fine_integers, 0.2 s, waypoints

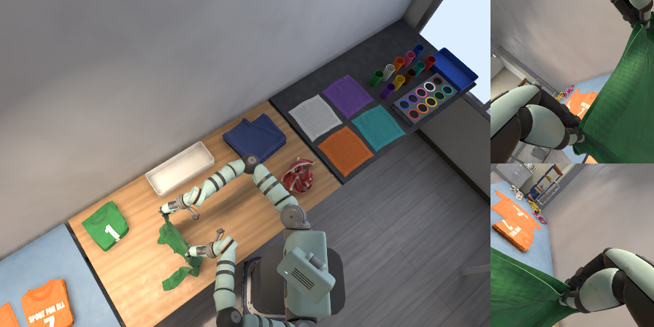R 634 -244 1128, 38 9 -92, 89 22 39, 0, tips 13 35 105, 18 41 105, 3 38 106. L 502 -75 1129, 38 7 -92, -91 -15 -39, 0, tips 11 -36 105, 18 -41 105, 4 -41 104. Base. Camera 345 151 2662, -4 -39 -92, -100 -2 5
63372,-24430,112759,17587,22519,4555,0,1258,3533,10474,1789,4139,10524,289,3832,10563,50235,-7506,112918,-21474,18148,-3634,0,1142,-3561,10463,1836,-4117,10523,398,-4088,10443,0,0,0

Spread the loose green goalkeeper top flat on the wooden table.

62667,-25125,111373,17580,22551,4542,0,1823,7232,8111,1478,1684,9073,491,2589,9773,49538,-8218,111463,-21354,18342,-3771,0,1798,-7186,8213,1441,-1686,9071,422,-2958,9755,3,13,0
